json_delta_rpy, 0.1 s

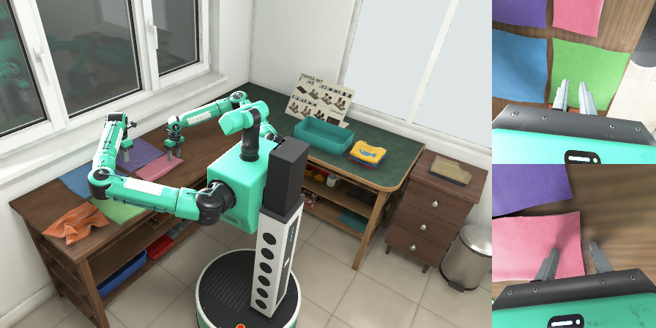R 653 -178 777, 1 13 -99, -5 -99 -13, 54. L 663 140 948, -1 0 -100, -100 9 1, 18. Base. Camera -528 1008 1963, 41 -69 -60, -84 -54 5

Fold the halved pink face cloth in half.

{"right": {"position": {"x": -0.1, "y": 0.0, "z": -1.1}}}
